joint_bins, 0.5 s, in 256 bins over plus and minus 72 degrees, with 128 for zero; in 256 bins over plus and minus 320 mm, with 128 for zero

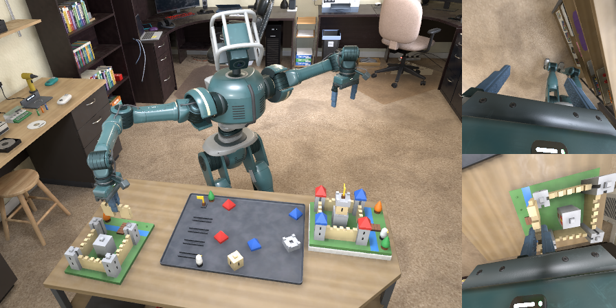R joints 59 107 -62 77 -80 90 -71, 249 -687 169, 0 1 -100, 68 -73 0, 11. L joints 121 71 -88 110 -69 115 -136, 358 342 315, 0 0 -100, 0 -100 0, 110. Torso joints 413. Base. Camera 1262 -794 1006, -71 42 -57, 54 84 -5

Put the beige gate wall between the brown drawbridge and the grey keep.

126 125 124 116 129 123 119 1 128 128 128 128 128 128 128 255 128 128 128 128
